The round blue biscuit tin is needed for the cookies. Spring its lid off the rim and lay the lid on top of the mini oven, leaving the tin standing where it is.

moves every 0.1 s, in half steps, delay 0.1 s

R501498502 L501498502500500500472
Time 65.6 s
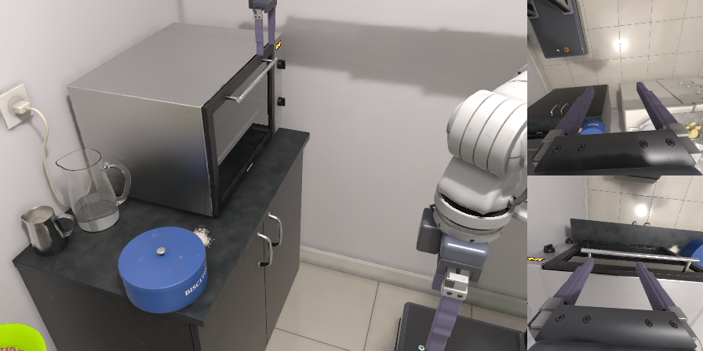C536 R497610555500600500465500406080e521547546 L547610332500600500465500406080e566547348

R504498499 L489498513501500502500
R510498497 L470498533502498506500
R517498495 L447498556503496510500
R523498494 L429496574504496513500
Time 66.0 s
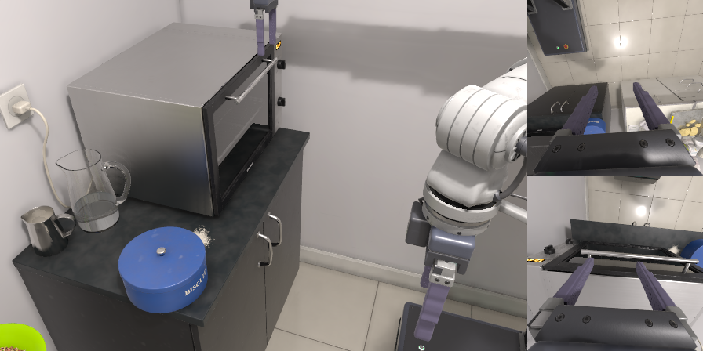C536 R498610554500600500465500406080e521547546 L543610336498600501466500406062e565547350

R527498492 L420496585502496516500
R526498491 L416494586503494518500
R525498491 L416492586505494517500
R526498491 L416492586505494517500
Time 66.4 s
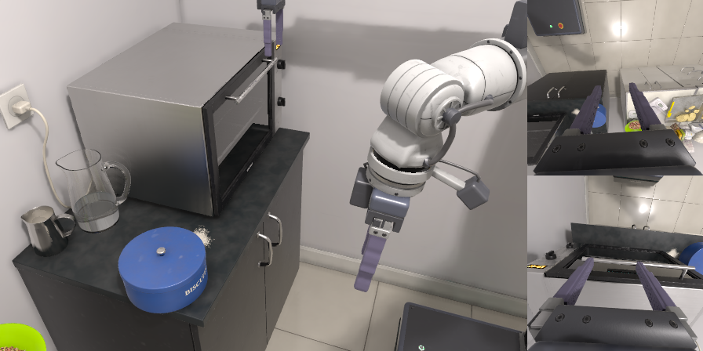C536 R503610553500600500465500406080e526547544 L527610352487599502469498405052e558547362

R527498492 L416492586505496517500
R527498492 L416490586505496517500
R525498493 L416488586505494517500
R526498491 L416488586505494517500
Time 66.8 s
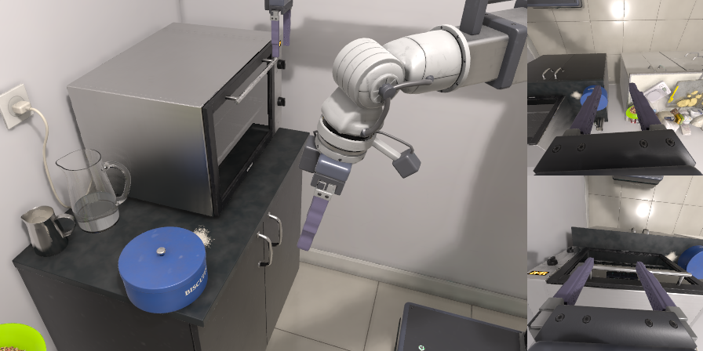C536 R508610551500600500465500406080e531547542 L509608369476597504473498404052e549547374

R526498491 L416486586505494517500
R526498491 L416486586505496517500
R526498491 L416484586505496517500
R526498491 L413484584505496517500
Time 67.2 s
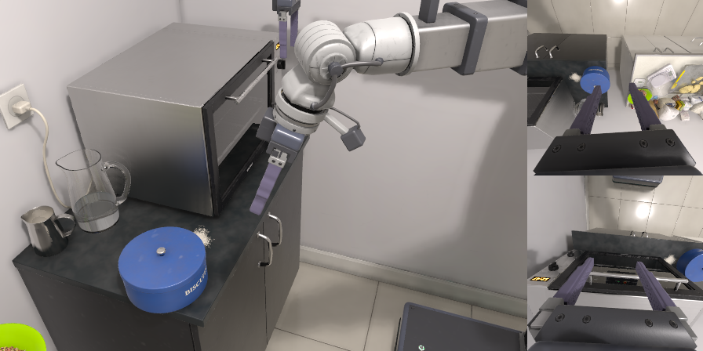C536 R513610549500600500465500406080e536547540 L492606386465593506477498403052e540547387

R526498491 L415482584505494517500
R527498492 L417482583505494517500
R527498492 L417480583505494517500
R527498492 L417480583505496517500
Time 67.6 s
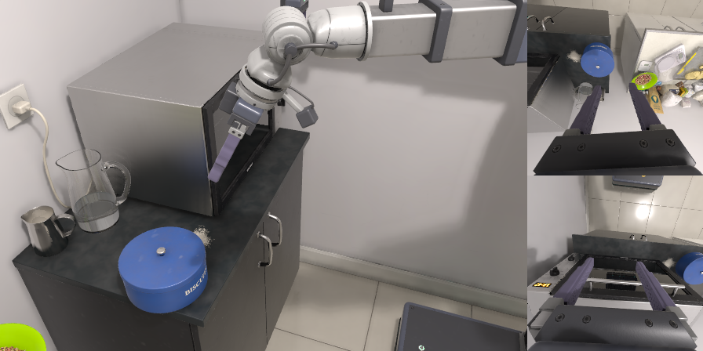C536 R518610547500600500465500406080e541547538 L477604401456589507481498402052e530547400

R526498491 L417478583505496517500
R525498491 L417476583505494517500
R525498491 L417476583505494517500
R526498491 L417474583505496517500
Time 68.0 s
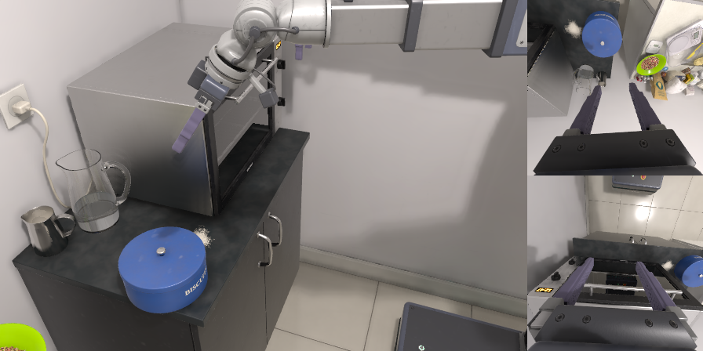C536 R523610545500600500465500406080e546547537 L458599420444583508485499401052e519547413

R525498491 L429476572504496515500
R519498493 L445480557503496512500
R512498497 L467486536502498508500
R506498498
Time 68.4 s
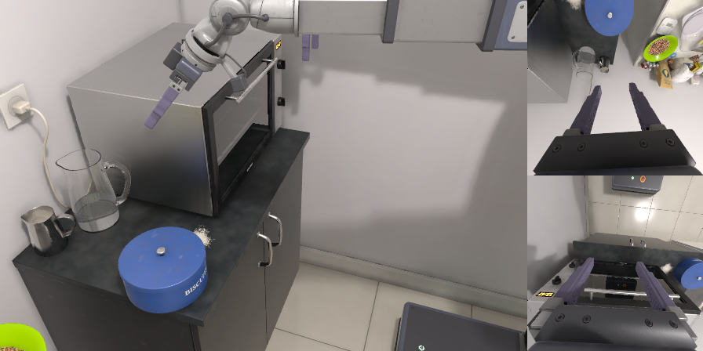C536 R527610544500600500465500406080e551547535 L445596434437577508488500401052e510547425

hold
hold
hold
hold
hold
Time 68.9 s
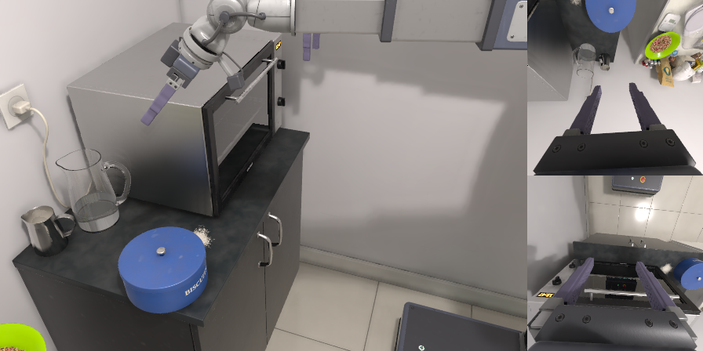C536 R528610544500600500465500406080e551547535 L444595435436576508488500401052e509547427

R502498499
hold
L502496499
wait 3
R502502501 L502500499
R502510501e502512499 L502508499e502512501
R502518499e500520500 L502518499e501520502
R502526499e500528500 L502526499e501528502
R502534499e500536500 L502534499e501536502
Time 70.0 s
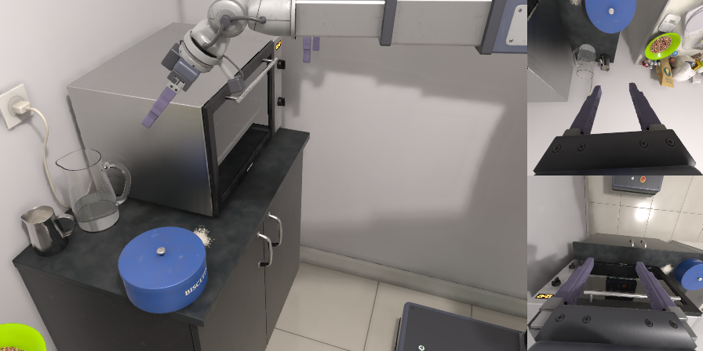C536 R528612544500600500465500406080e551549535 L444597434436576508488500401052e509549426

R502542499e500542500 L502540499e501542502
R502550499e500546500 L502548499e499546502
R500556500e500548500 L500554500e494548502
R500560500e500548500 L500558500e492548502
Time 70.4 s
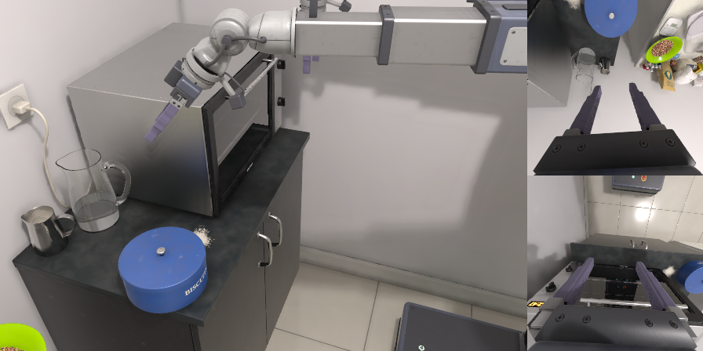C536 R528620544500600500465500406080e551558535 L444606434436576508488500401052e509558426

R500560500e500548500 L500556500e495548504
R502558499e500548500 L502552501e501548502
R502560499e500548500 L502552501e501548502
R502558499e500548500 L502552499e501548502
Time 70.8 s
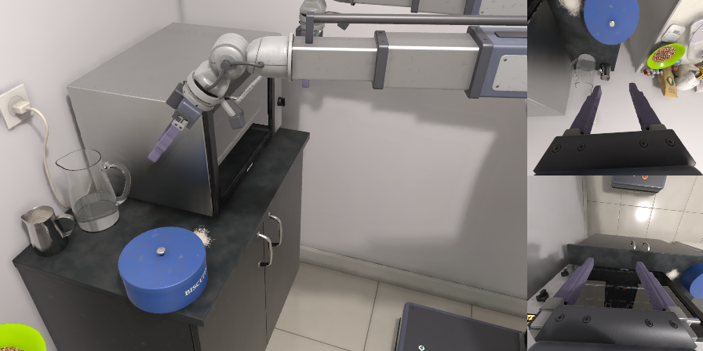C536 R528630544500600500465500406080e551568535 L444616434437578508488500401052e508568426

R502558499e500548500 L502550499e500548500
R502558499e500548500 L502550499e501548502
R502558501e500548500 L502550499e501548502
R502558501e500548500 L502552499e499548502
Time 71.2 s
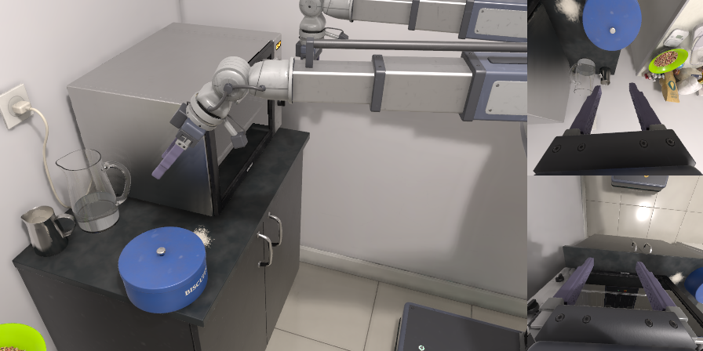C536 R528640544500600500465500406080e551578535 L444626434437577508488500401052e508578426

R500558500e500548500 L500552500e499548502
R500558500e500548500 L500552500e499548502
R500560500e500548500 L502552499e499548502
R502560499e500548500 L502554499e499548502
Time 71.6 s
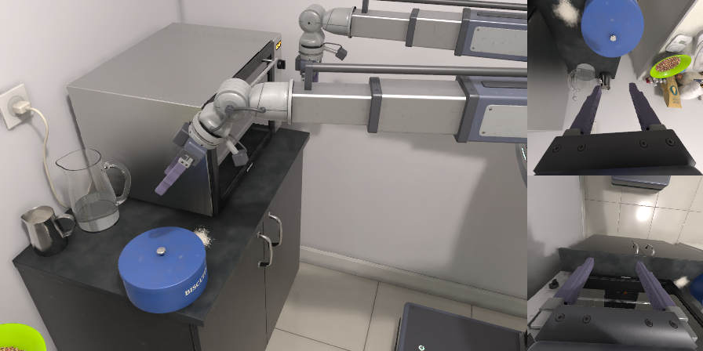C536 R528650544500600500465500406080e551588535 L444636434437577508488500401052e508588427

R502560499e500548500 L502554499e499548502
R502560499e500548500 L502552499e499548502
R502560499e500548500 L502552499e501548502
R502558499e500548500 L502552499e501548502
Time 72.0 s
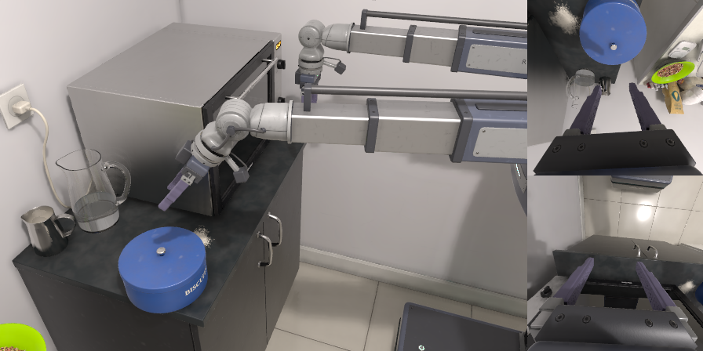C536 R528660544500600500465500406080e551598535 L444646434437578508488500401052e508598426

R500560500e500548500 L500554500e499548502
R500558500e500548500 L500552500e499548502
R500560500e500548500 L502552499e501548502
R502558501e500548500 L502552501e502548501
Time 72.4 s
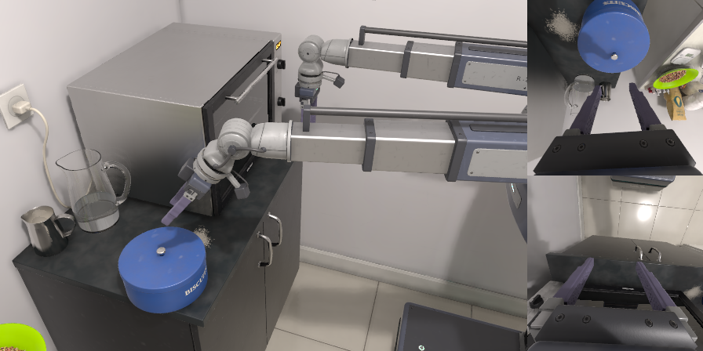C536 R528670544500600500465500406080e551608535 L444656434438578508488500401052e508608426

R502560501e500548500 L502552499e501548502
R502560499e500548500 L500552500e499548502
R502560499e500548500 L502552499e501548502
R502558499e500548500 L502552499e501548502
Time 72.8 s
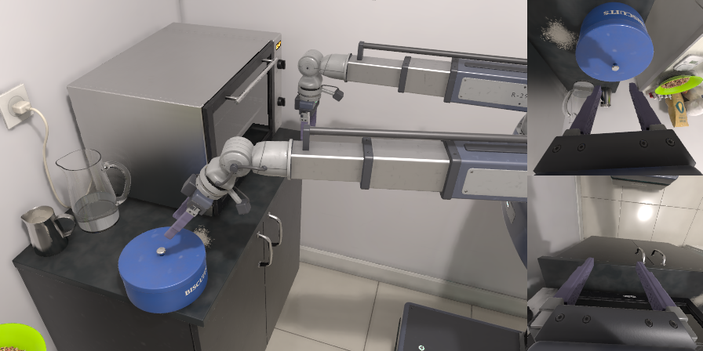C536 R528680544500600500465500406080e551618535 L444666434437578508488500401052e508618426

R500556500e500548500 L502548499e502548501
R500550500e500548500 L500542500e504548501
R500540500e500542500 L500534500e506542500
R502528499e500530500 L502524499e504530501
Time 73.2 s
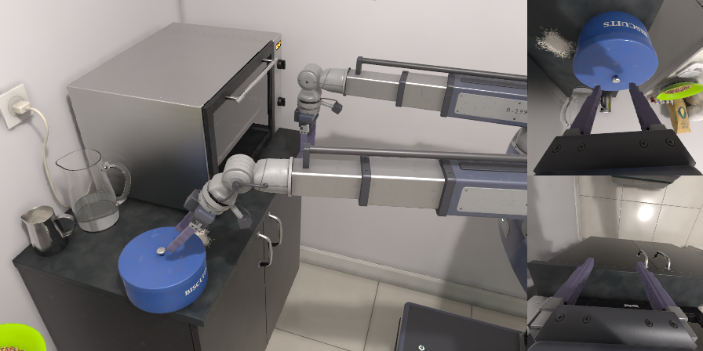C536 R528690544500600500465500406080e551628535 L444676434436577508488500401052e508628426

R502514499e500516500 L502512499e502516501
hold
hold
hold
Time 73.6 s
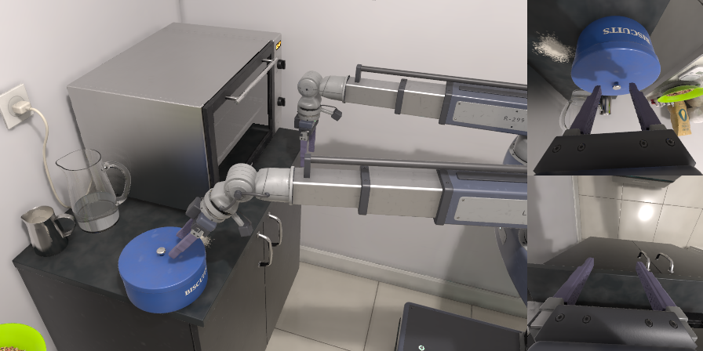C536 R528695544500600500465500406080e551632535 L444680434436576508488500401052e509632426

L486508502498500492500
L469518502498500486500
L457524504497500482500
L459524503497498480500
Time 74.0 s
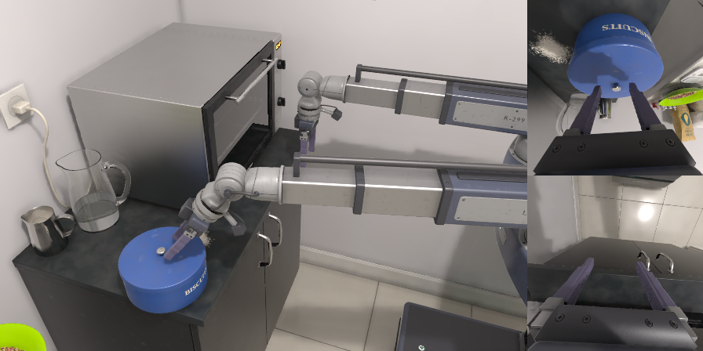C536 R528694544500600500465500406080e551632535 L440682435441580507488500401052e504632427

L469518502498498484500
L482510503499500490500
L494502500
hold
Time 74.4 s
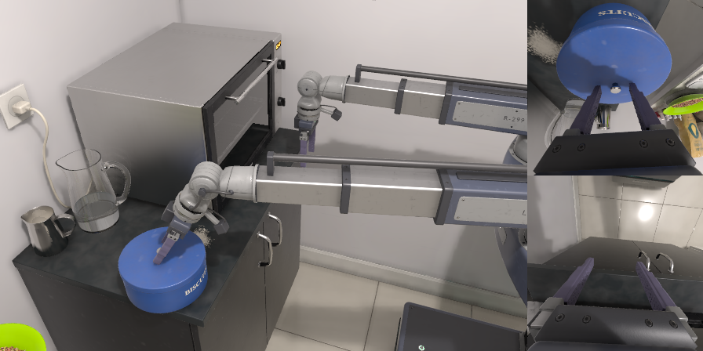C536 R528694544500600500465500406080e551632535 L434686435449586506488500401052e492632429

hold
hold
L500498500500500500460
L500498500500500500460
L501498502500500500460
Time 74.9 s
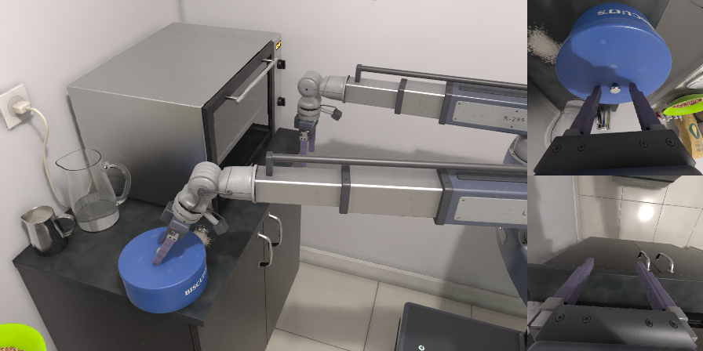C536 R528694544500600500465500406080e551632535 L434686435449586506488500401052e491632428

L502498501500500500460
L502498499500500500460
hold
hold
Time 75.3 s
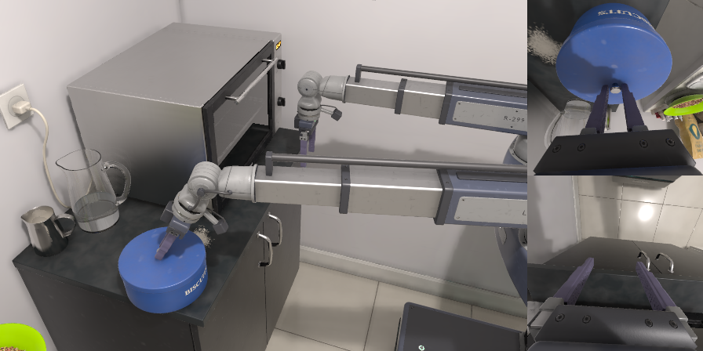C536 R528694544500600500465500406080e551632535 L434686435449586506488500401021e491632428

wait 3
R500496500 L500494500
R500492500 L500490500
R502482499e500484500 L502480499e502484501
R502474499e502476499 L502472499e502476501
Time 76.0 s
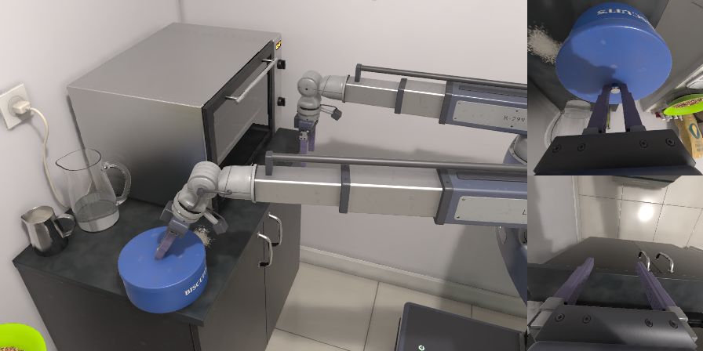C536 R528694544500600500465500406080e551631535 L434685435449586506488500401020e491631428

R502464501e500466500 L502462501e502466501
R502456501e500460500 L502454501e502460501
R502448499e500454500 L502446501e504454501
R502440499e500452500 L502438499e508452500
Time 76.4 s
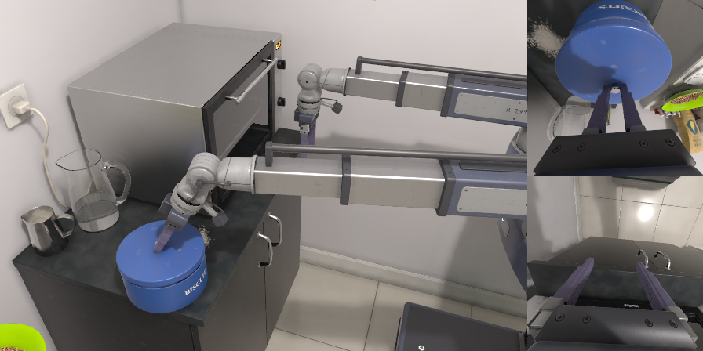C536 R528688544500600500465500406080e551625535 L434679435449586506488500401020e491625429

R500436500e500452500 L502434499e510452499
R500436500e500452500 L502436499e508452500
R502436499e500452500 L502438499e504452501
R502436499e502452499 L500440500499500496500e502452501
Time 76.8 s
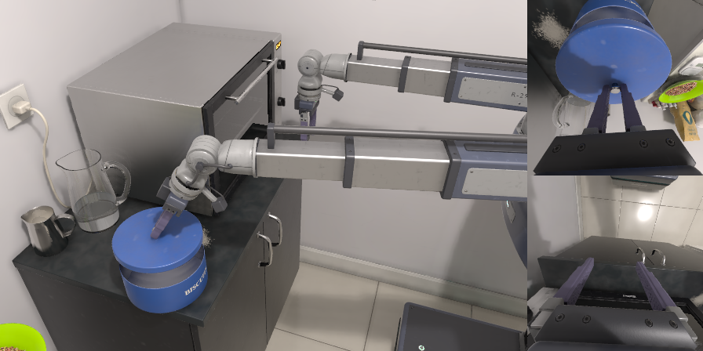C536 R528678544500600500465500406080e551615535 L434668435447585506488500401020e492615428

R502438499e500452500 L502442499e500452500
R502436499e500452500 L502438499e504452501
R502434499e500452500 L502438499e504452499
R502434499e500452500 L502438499e502452499
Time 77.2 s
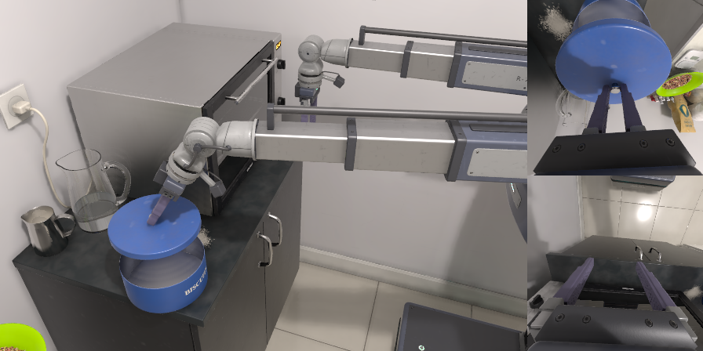C536 R528668544500600500465500406080e551605535 L434658435447585506488500401020e492605428

R501434502e500452500 L502440499e502452499
R501438502e500452500 L502442499e500452500
R502438499e500452500 L500442500e500452500
R502438499e502452499 L501442502e500452500
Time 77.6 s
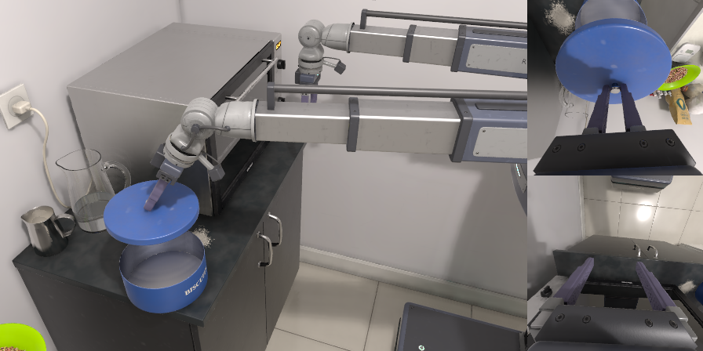C536 R528658544500600500465500406080e551595535 L434648435447585506488500401020e492595428

R502438499e500452500 L502442501e502452499
R502436499e500452500 L502438501e504452501
R502436499e500452500 L502440499e504452499
R502438499e500452500 L502442499e502452499
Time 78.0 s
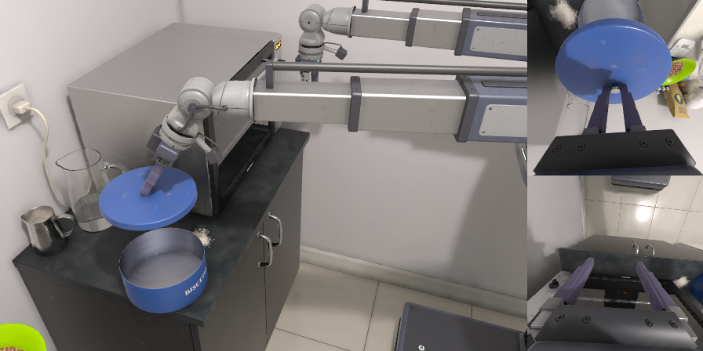C536 R528648544500600500465500406080e551585535 L434638435447585506488500401020e492585428

R502436499e500452500 L502440499e502452499
R502436501e500452500 L502440499e504452499
R502438501e500452500 L502440499e502452499
R502436499e500452500 L502440499e502452499
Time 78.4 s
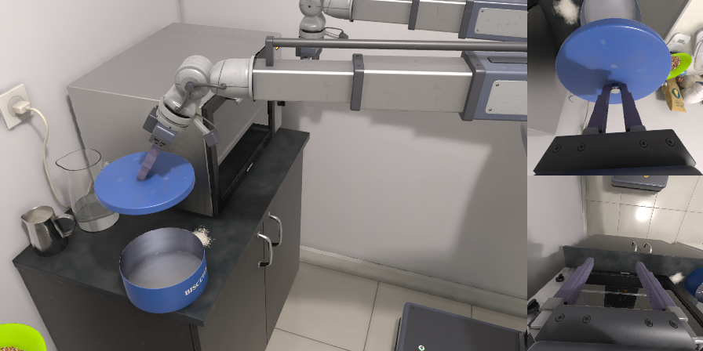C536 R528638544500600500465500406080e551575535 L434628435447585506488500401020e492575428

R502438499e500452500 L502442499e502452499
R502436499e500452500 L502440499e502452499
R502438499e500452500 L502442499e500452500
R502444499e500452500 L502446501e498452501
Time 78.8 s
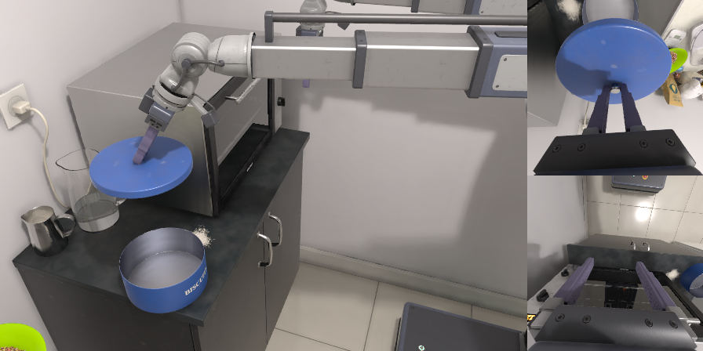C536 R528628544500600500465500406080e551565535 L434618435447585506488500401020e492565428

R502452499e500454500 L502456501e494454502
R500466500e500468500 L502468499e496468501
R501480502e500482500 L502480499e498482501
L502490499
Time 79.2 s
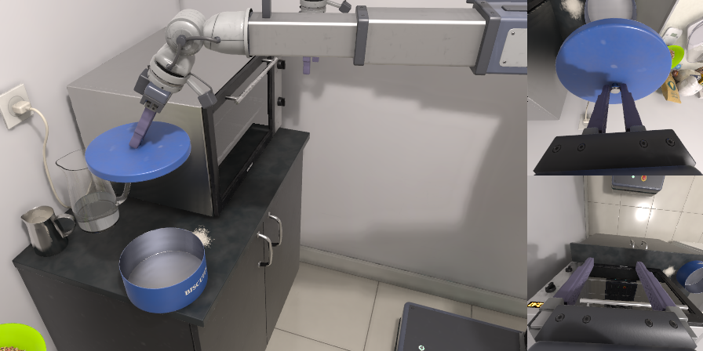C536 R528619544500600500465500406080e551556535 L434610435449586506488500401020e491556429

R502496499
hold
hold
hold
L503496526500502500500
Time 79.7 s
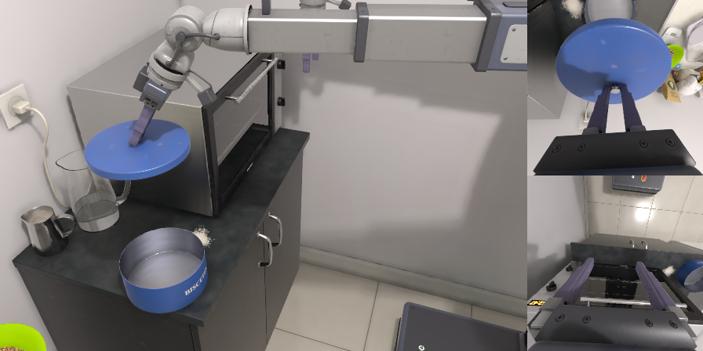C536 R528618544500600500465500406080e551555535 L434609435449586506488500401020e491555429

L503496557500506500500
L504496588500510500500
L502496605500514500500
L505496613500514500500
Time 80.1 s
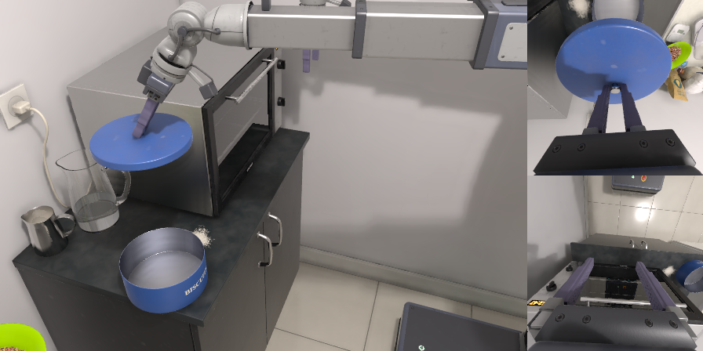C536 R528618544500600500465500406080e551555535 L434609445449586508485500401020e491555436

L505496615500514500500
L505496615500514500500
L505496615502514499500
L505496615502514499500
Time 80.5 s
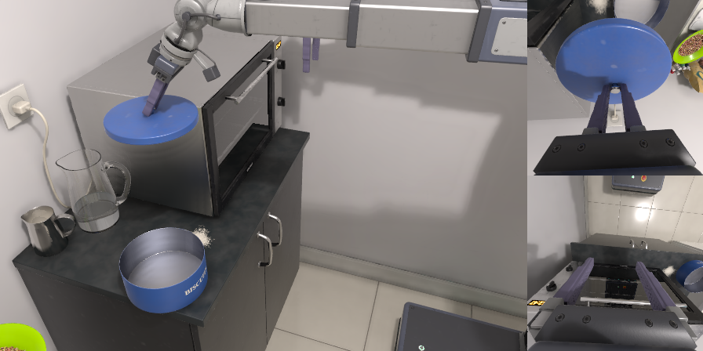C536 R528618544500600500465500406080e551555535 L435609468450586512475499403020e490555453

L507496614500516500500
L507496614500516500500
L507496614500514500500
L507496614500514500500
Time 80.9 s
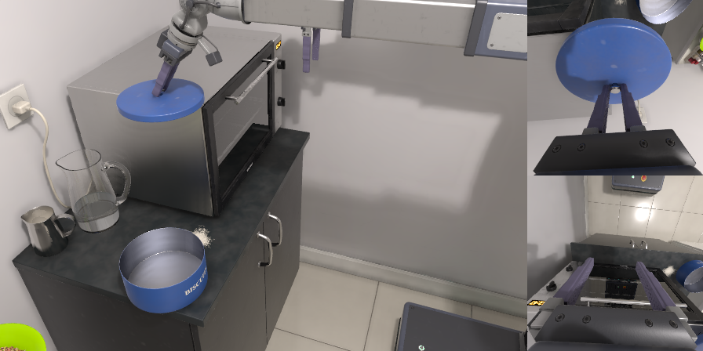C536 R528618544500600500465500406080e551555535 L435609491452586517465499406020e489555471

L506496612500514500500
L508496612502514499500
L509494614502514499500
L508494612500514500500
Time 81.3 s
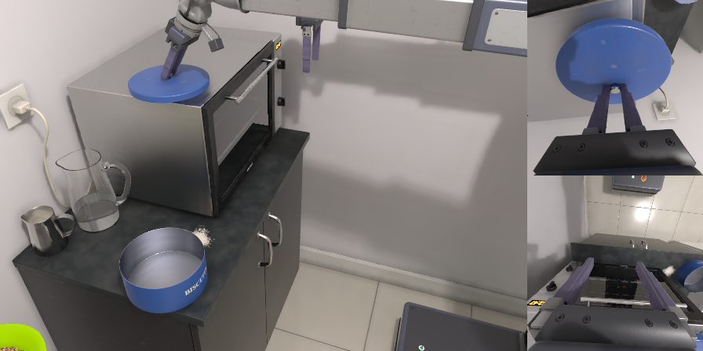C536 R528618544500600500465500406080e551555535 L436609514454586522456500410020e488555489

L508496610500514500500
L509496591500512500500
L508496564501508502500
L505496534
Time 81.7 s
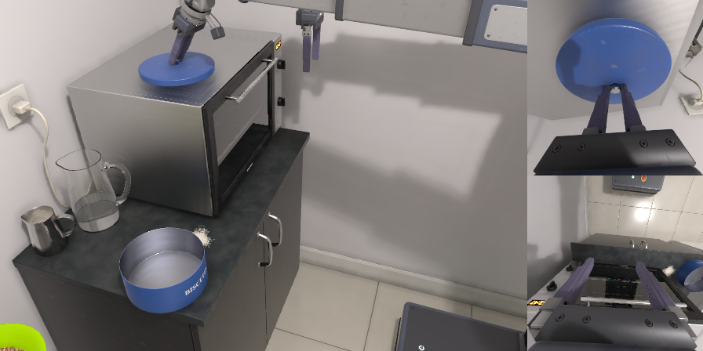C536 R528618544500600500465500406080e551555535 L438609536456586526448500414020e487555506

L503496512502502499500
hold
hold
hold
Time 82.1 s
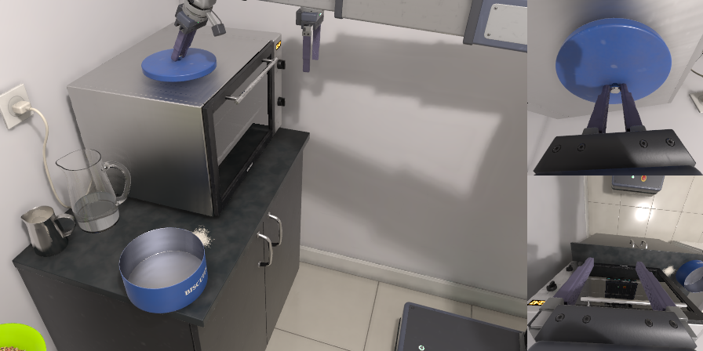C536 R528618544500600500465500406080e551555535 L438609540457586528447500415020e487555509

hold
R502500499 L501498498
L501500498
R502502499 L502500499
R502502499 L502502499
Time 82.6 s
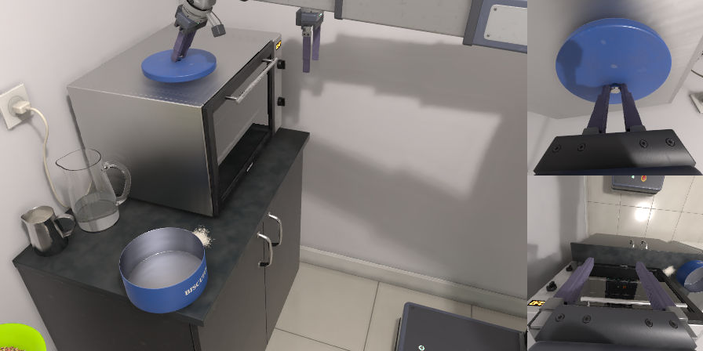C536 R528618544500600500465500406080e551555535 L438610540457586528447500415020e487555509

R504504499 L502504499
R503506497 L502504499
R501506498 L504504499
R501506498 L504506499
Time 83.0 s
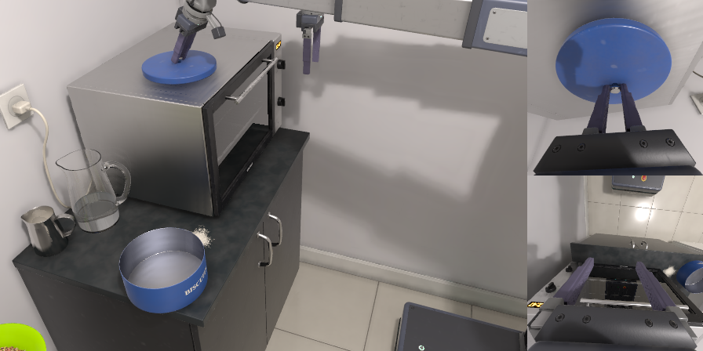C536 R528620544500600500465500406080e551557535 L438611540457586528447500415020e486557509

R502508499 L501506498
R502508499 L501508498
R502508499 L501508498
R502508499 L502508499
